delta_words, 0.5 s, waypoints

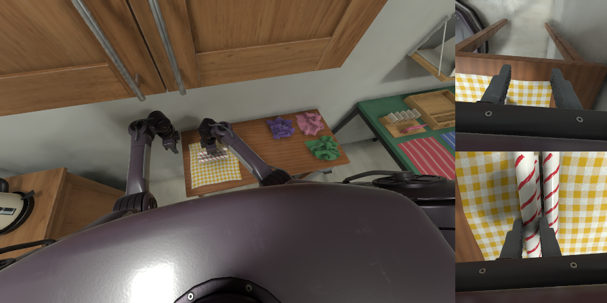R -83 722 367, 0 100 0, 21 0 -98, 19. L -267 687 375, 0 100 0, -20 0 98, 50. Base. Head -12 63. Camera 1529, 0 89 45, 100 0 0

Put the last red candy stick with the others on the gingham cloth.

R right 3 up 2 near 7 tipaway 0 close 3 L right 0 B500500500 E500500
